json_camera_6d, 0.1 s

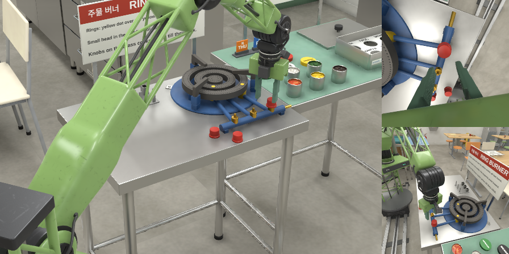R 235 -87 1985, 0 85 52, 87 26 -41, 45. Base. Camera 1842, 0 -85 -52
{"arm": {"position": [0.235, -0.087, 1.985], "rotation": [0.485, -0.453, 0.748, 0.874, 0.256, -0.412], "gripper": 0.045}, "base": [0.000, 0.000, 0.000]}

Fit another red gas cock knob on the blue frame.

{"arm": {"position": [0.199, -0.059, 1.951], "rotation": [0.485, -0.449, 0.750, 0.875, 0.256, -0.412], "gripper": 0.045}, "base": [0.000, 0.000, 0.000]}
